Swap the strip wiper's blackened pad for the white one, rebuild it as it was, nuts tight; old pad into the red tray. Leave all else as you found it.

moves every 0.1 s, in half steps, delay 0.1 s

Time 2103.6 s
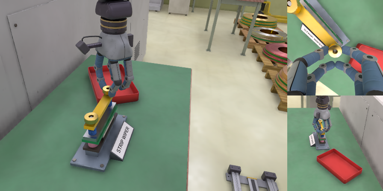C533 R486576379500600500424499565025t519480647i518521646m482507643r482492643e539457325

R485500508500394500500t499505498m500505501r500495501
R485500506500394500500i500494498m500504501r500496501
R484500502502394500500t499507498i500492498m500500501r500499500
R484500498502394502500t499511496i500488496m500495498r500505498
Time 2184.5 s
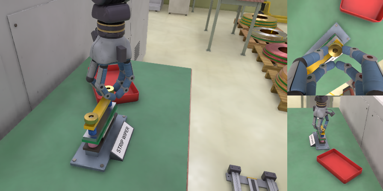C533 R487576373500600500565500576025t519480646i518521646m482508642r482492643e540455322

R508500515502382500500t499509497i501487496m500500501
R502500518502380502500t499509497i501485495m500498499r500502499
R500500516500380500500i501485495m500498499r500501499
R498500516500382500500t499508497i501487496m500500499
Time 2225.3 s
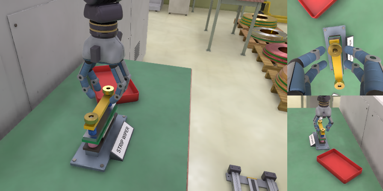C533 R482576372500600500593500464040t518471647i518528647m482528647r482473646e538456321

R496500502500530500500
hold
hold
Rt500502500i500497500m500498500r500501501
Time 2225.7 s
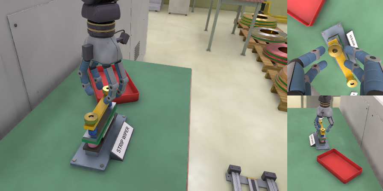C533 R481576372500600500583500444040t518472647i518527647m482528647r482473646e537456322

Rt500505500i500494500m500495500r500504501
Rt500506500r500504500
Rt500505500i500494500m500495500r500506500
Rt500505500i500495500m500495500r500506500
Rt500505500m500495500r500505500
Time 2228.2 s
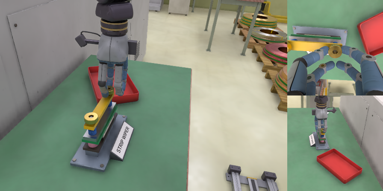C533 R487576376500600500488500599024t519480647i518520647m482507642r482493642e540455323

R496498515502380500500t499507498i501488496m500503502r500496502
R491500513502380500500t499506498i501489497m500505502r500495502
R491500513502380500500t499505499i501491498m500505502r500494502
R485500510500382500500t499504499i501492498m500506502r500495502
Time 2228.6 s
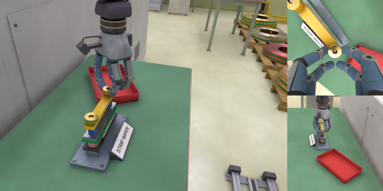C533 R486576379500600500419500558025t519480647i518521647m482511644r482489644e539457325

R483500506500382500500i501492497r500496501
R482500502502382500500i501493498
R482500500502380500500i501493498
R482500498502380502500t500506498i501492498m500499500r500501500
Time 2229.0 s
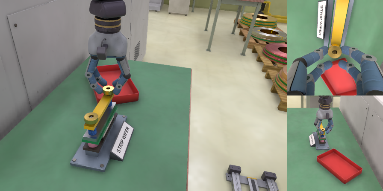C533 R482576380500600500402500479025t518479647i518520647m482515645r482485645e537458326

R483500492500382500500t500507498i501491497m500498499
R486498487500382500500t500508497i501489496m500497498r500503499
R488500485502382500500t499509497i501489496m500497498r500503499
R492500485502382502500t499508497i501490497m500498499
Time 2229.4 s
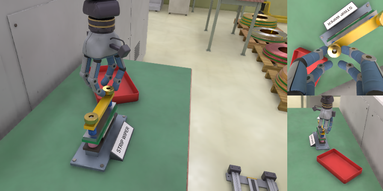C533 R480576378501600500440500420024t519479647i518519647m482513644r482487645e535458325

R492500485500382502500t499509497i501489497m500498500r500503499
R498500482500380500500t500510496i501487495m500497499r500504498
R500498482502384500500i501487495m500497499
R504500485502404500500t499510497i501487495r500502499
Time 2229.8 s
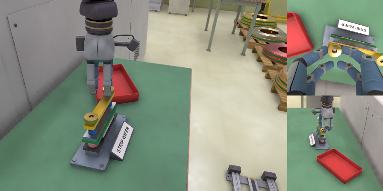C533 R479576375500600500528500404024t519479647i518519647m482510643r482491643e535457323

R505500489500428500500i501487496
R501500494500460500500t499512496i501485495m500497499r500502499
Ri502485495m500498499r500502500
Rt499511496i502486495m500499500r500501500
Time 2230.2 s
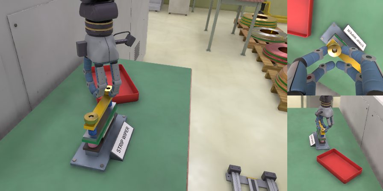C533 R480576373500600500558500418024t519479647i518519647m482508642r482493642e536457322

Rt499510497i502487496m500501501r500499501
Rt499507498i501491498
R498500500498506500500t500502499i500497499m500500499
R498500502498512500500t501500500i500500499r500500499
R498500504500526500500t500499500i500501500
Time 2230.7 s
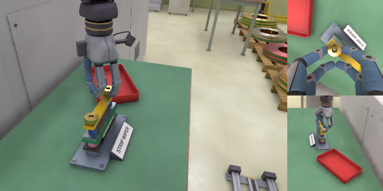C533 R479576373500600500554500416026t519479647i518521647m482508642r482492643e536457323

R499500506500544500500t500499500m500501500r500499500
R497500510500572500500t500499500i500501500m500502501
R498500514500594500500t500497500i500502500m500504501r500496501
R498500516500606500500t500494499i500506499m500512502r500488502
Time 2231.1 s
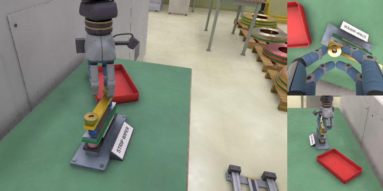C533 R479576375500600500511500401029t519476647i518522647m482510642r482491643e535458323

R502500516498610500500i500506500m500515503r500484503
R506500515498610500500t500497500m500514503r500485503
R508500515500610500500m500510502r500490502
R510502513500610500500
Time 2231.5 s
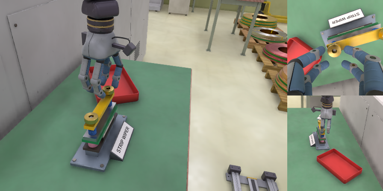C533 R480576379500600500439500421040t519471647i518527647m482525646r482475646e536458325

R513500511498610500500m500503501r500497501
R515500506498608500500
R517500504498608498500
R516500502500610498500
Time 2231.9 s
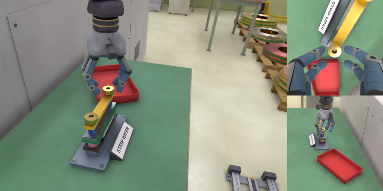C533 R482576380500600500403500476040t519471647i518528647m482528646r482472647e537458326

R518500500500610500500
R515500494500610500500
R515500492498610500500
R513500490498610500500
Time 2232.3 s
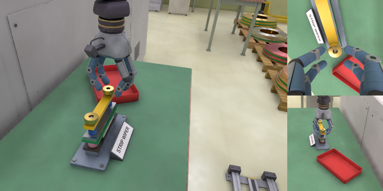C533 R486576379500600500414500550040t519471647i518528647m482528647r482472647e538457325

R511500491500602500500
R505500491500566500500
hold
R500500500500504500500
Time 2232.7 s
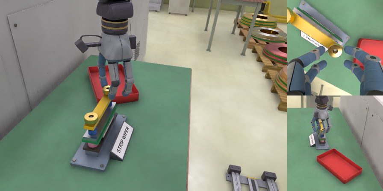C533 R487576378500600500455500590040t519471647i518528647m482528647r482472647e540456324

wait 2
Rt500503500i500498500m500498500r500502500
Rt500506500i500495500m500495500r500505500
Rr500505500
Rt500506500i500495500m500495500r500505500
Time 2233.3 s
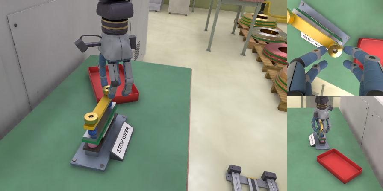C533 R487576378500600500455500589032t519476647i518524647m482524647r482476647e540456324

Rt500506500i500495500m500495500r500505500
Ri500495500m500495500r500505500
Rt500503499i500495499m500496499r500504499
Rt500507497i500489496m500491497r500509497
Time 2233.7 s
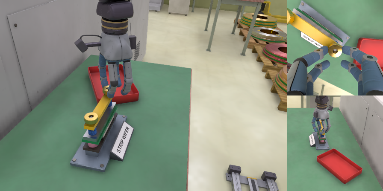C533 R487576378500600500455500589026t519479647i518522647m482519646r482481647e540456324

Rt500511495i500484493m500487494r500513494
R498500500500492500500i500484494m500489495r500512495
R498500502500478500500t500511496m500493497
R496500504500458500500r500503499
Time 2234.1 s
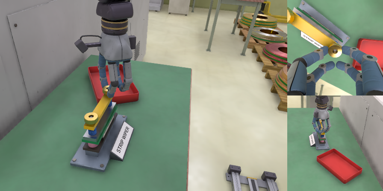C533 R487576378500600500449500586024t519480646i518520646m482508641r482493641e540456324

R495498507500440500500m500499500
R491498509500416500500t499511496
R487500510500398500500
R485500508502388500500
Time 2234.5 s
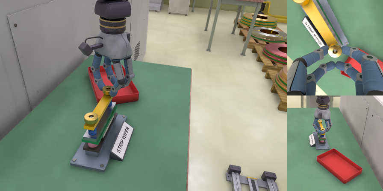C533 R486576379500600500417500556024t520481646i518520646m482508641r482493641e539457325

R485498506502386502500
R484498504502386502500
R482500502502388500500
R482500498502388500500
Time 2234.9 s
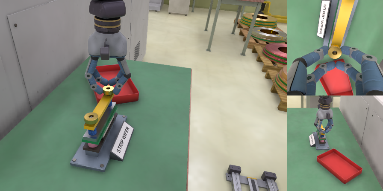C533 R482576380500600500404500471024t519480646i518520646m482508642r482493641e537458326

R483500494500386500500
R485498492500386502500
R487500489502386502500
R492498485502386502500
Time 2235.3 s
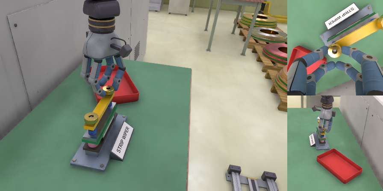C533 R480576378500600499444500417024t519480646i518520646m482508642r482493641e535458325

R492498485502386500500
R500500482500388500500t499510497i501487496m500501501r500499501
R498500482500390502500t499511496i501485495m500499500r500501500
R502500486500408500500t499510497i501488496m500501501r500499501
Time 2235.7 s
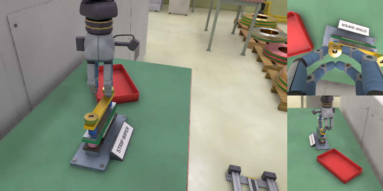C533 R479576375500600500528500404024t519480647i518520646m482508642r482493642e536457323

R505500489502430500500i501487495
R505500495500460500500t499511496i501486495m500499500r500501500
R502500498500484500500
Ri501488496m500500499r500500499
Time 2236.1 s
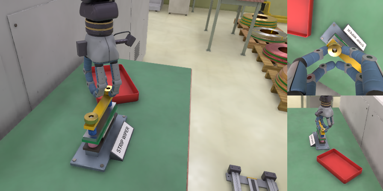C533 R480576373500600500558500418024t519480647i518520646m482508642r482493642e536457322

Rt500510497i501488496m500501500r500499500
Rt500507498i501491497
R500500500500506500500t500502499i500497499m500500501r500500501
R500500502500514500500t499500500i500501500
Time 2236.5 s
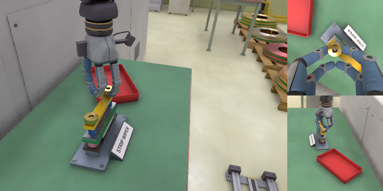C533 R480576373500600500556500417025t519479647i518520646m482509642r482492642e536457322

R498500504500528500500t500499500
R497500506500544500500i500501500m500501500r500499500
R497500510498572500500t500499500i500501500m500502500r500498500
R498500514498598500500t500497500i500503500m500504500r500496500
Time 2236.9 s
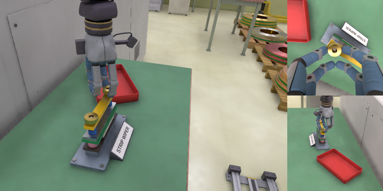C533 R479576374500600500536500407028t519477647i518522646m482509643r482492643e536457323

R500500516500612500500t500493499i500506500m500511501r500489501
R502500516500616500500i500506501m500515503r500485503
R506500517498616500500t500497500i500504500m500514503r500485503
R510502515498616500500m500510502
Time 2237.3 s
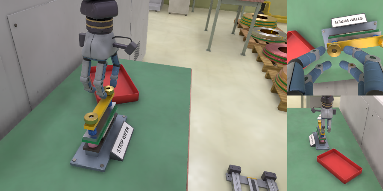C533 R479576378500600500451500413040t519471646i518527647m482522645r482478645e535458325

R514502513498616498500m500505501r500494501
R515500510500616498500m500503501
R515500508500616500500
R517500504500616500500
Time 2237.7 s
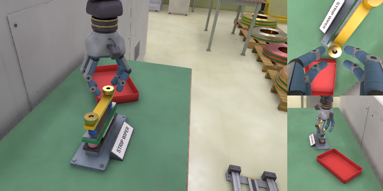C533 R482576380500600500403500475040t519472647i518528646m482528647r482473646e537458326

R518500500498616500500
R518500496498616500500
R515500492500616500500
R513500490500616500500
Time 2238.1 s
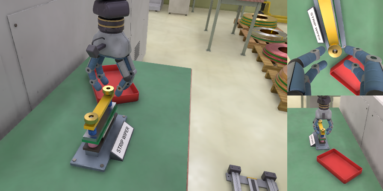C533 R485576380500600500411500545040t519472647i518528646m482528647r482473646e538457325

R511500487500616500500
R510500485498616500500
R506500483498616500500
R502500484498616500500
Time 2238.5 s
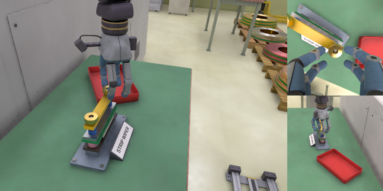C533 R488576377500600500481500598040t519472647i518528646m482528647r482473646e540455323

R498500482498616498500
R496500482498616498500
R492500485500616500500
R488500485500616500500
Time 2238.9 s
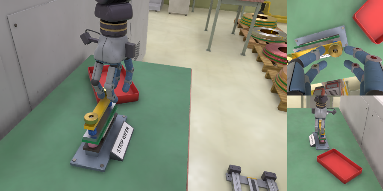C533 R487576373500600500558500581040t519472647i518528646m482528647r482473646e540455321

R487500489500616500500
R485500492498616500500
R483500496498616500500
R482500498498616500500
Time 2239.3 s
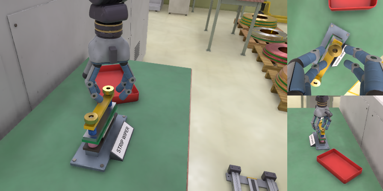C533 R484576371500600500597500524040t519472647i518528646m482528647r482473646e539455321

R482500502500616500500
R484500504500608500500
R490502503500570500500
R496500502498530500500
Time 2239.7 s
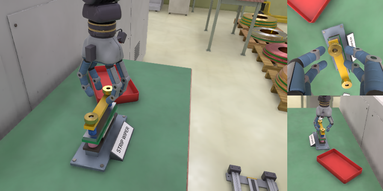C533 R481576372500600501585501447040t519472647i518528646m482528647r482473646e537456321

hold
R500500500
Rt500502500i500499500m500498500r500501500
Rt500505500i500495500m500495500r500504500
Rt500505500i500492500m500495500
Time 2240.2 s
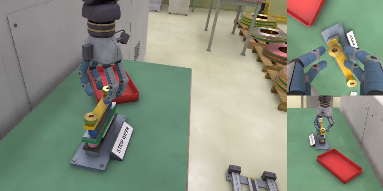C533 R481576372499600500583500444037t519474647i518527646m482526647r482474646e537456322

Rt500505500i500496500m500495500r500504500
Rt500505500i500496500m500495500r500504500
Rt500505500i500496500m500495500r500504500
Rt500501500r500504501
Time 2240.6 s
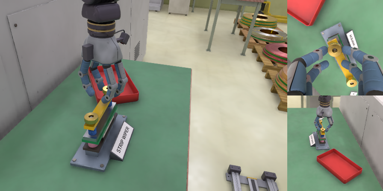C533 R481576372499600500583500445027t519479647i518522647m482520647r482479646e537456322

Rt500503499i500498499m500498499r500501500
Rt500507497i500491497m500492497r500506498
Rt500512496i500485495m500487495r500512495
R500500500500498500500t500513496i500483494m500486495r500514495
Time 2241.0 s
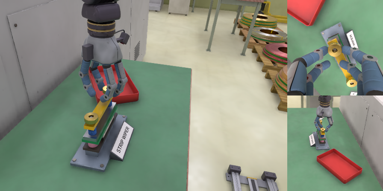C533 R481576372499600500583500445025t519480646i518521646m482513644r482485645e537456322

R502500500500490500500t500513496i500483494m500490496
R504500500502478500500
R506500497502460500500t500512496m500498500r500502500
R510500497500440500500t500510496i500486495m500500501r500500501
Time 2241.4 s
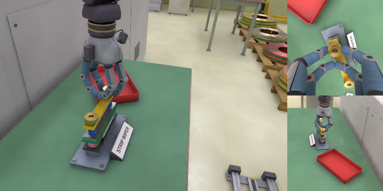C533 R481576372500600500591501458024t519480647i518520646m482506642r482492642e537456321

R514500498500414500500t499509497i500487496m500501501r500498501
R516500498502394500500t499508498i500489497m500503501r500497501
R516498500502384500500t499507498i500491497m500504501r500496501
R518498502500380500500i500492498m500504501r500496501
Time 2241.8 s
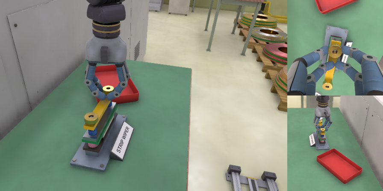C533 R484576371500600500597500524024t519480647i518521646m482508643r482490643e539455321

R515500510500380500500t499505498i500493498m500505501r500495501
R514500513502382500500i500492498m500503501r500497501
R510500515502382500500t500506498i500490497m500500501r500501500
R508500515500380500500t500509497i500486495m500495498r500505498
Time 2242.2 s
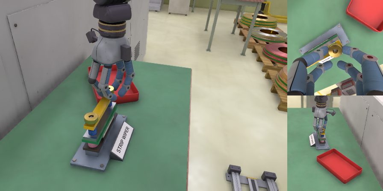C533 R487576374500600500548500588025t519480647i518521647m482512644r482486644e540455321

R504500518500380500500t500510497i500485495m500493498r500506498
R500500518500382502500t499508498i500488496m500497499r500502499
R498500516502382500500t499508497i500487496
R494500517502382500500i501488496
